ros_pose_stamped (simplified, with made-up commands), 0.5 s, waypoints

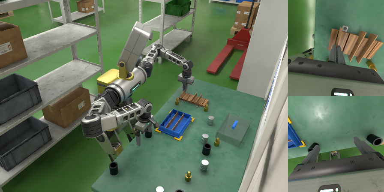R 291 -201 142, 0 0 -100, 0 -100 0, 110. L 265 456 70, 0 0 -100, 100 1 0, 2. Base. Camera 758 -1018 1059, -41 71 -57, 86 51 1
right_pose: {position: {x: 0.2914, y: -0.2009, z: 0.1420}, orientation: {x: -1.000, y: 0.001, z: -0.001, w: 0.001}}
right_gripper: {position: 0.1100}
left_pose: {position: {x: 0.2652, y: 0.4563, z: 0.0697}, orientation: {x: 0.702, y: 0.712, z: 0.001, w: 0.000}}
left_gripper: {position: 0.0019}
base: {forward: 0.0000, left: 0.0000, turn_left: 0.000}

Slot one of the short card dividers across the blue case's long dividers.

right_pose: {position: {x: 0.2915, y: -0.2008, z: 0.1422}, orientation: {x: -1.000, y: 0.001, z: -0.001, w: 0.001}}
left_pose: {position: {x: 0.2798, y: 0.3768, z: 0.1012}, orientation: {x: 0.569, y: 0.822, z: 0.000, w: -0.003}}
left_gripper: {position: 0.0002}
base: {forward: -0.0001, left: 0.0000, turn_left: 0.000}
